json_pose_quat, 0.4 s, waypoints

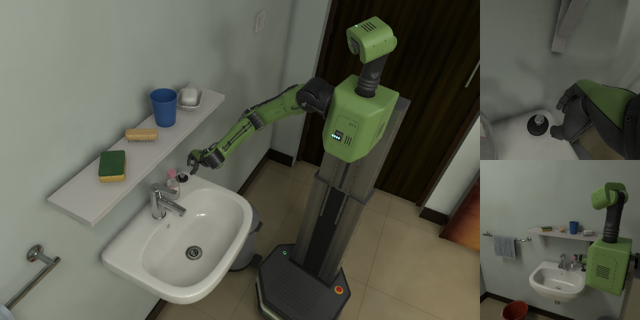R 320 -555 994, 16 -30 -94, -60 -79 15, 36, tips 15 22 124, 21 72 125, 4 73 125, -12 73 122. Camera 1180 315 2164, -60 -43 -67, -62 78 7
{"arm": {"position": [0.320, -0.555, 0.994], "rotation": [0.120, 0.937, -0.303, 0.126], "gripper": 0.036, "thumb": [0.015, 0.022, 0.124], "index": [0.021, 0.072, 0.125], "middle": [0.004, 0.073, 0.125], "ring": [-0.012, 0.073, 0.122]}}

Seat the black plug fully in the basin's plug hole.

{"arm": {"position": [0.348, -0.583, 0.968], "rotation": [0.094, 0.939, -0.302, 0.135], "thumb": [0.015, 0.021, 0.124]}}
